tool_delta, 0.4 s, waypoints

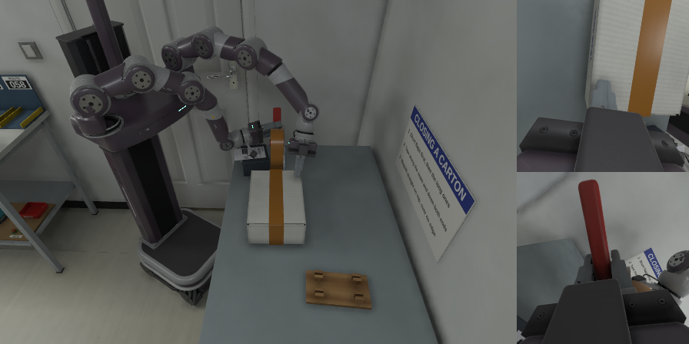R 59 697 1066, 97 -10 24, -1 -94 -34, 26. L 115 747 836, -17 89 -41, -98 -15 9, 0. Base. Camera 868, -2 66 75, 100 4 0

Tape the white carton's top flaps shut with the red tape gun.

R491494498500499501490 L496500507500499500500 B500500500
